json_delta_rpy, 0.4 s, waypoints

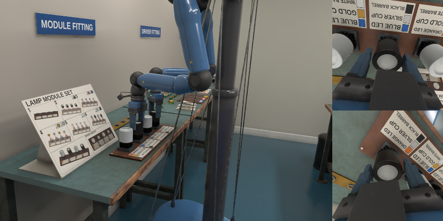R 262 -70 890, 0 0 -100, -74 67 0, 70. L 270 162 891, 0 0 -100, 11 99 0, 69. Base. Camera -236 1381 1314, 28 -93 -25, -95 -30 4

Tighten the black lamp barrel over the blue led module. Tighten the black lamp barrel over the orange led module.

{"right": {"position": {"x": 0.1, "y": 0.0, "z": -0.3}, "rotation": {"roll": 0.0, "pitch": 0.0, "yaw": 30.0}}, "left": {"position": {"x": 0.1, "y": 0.0, "z": -0.3}, "rotation": {"roll": 0.0, "pitch": 0.0, "yaw": 29.5}}, "base": {"forward": 0.0, "left": 0.1, "turn_left": 0.0}}
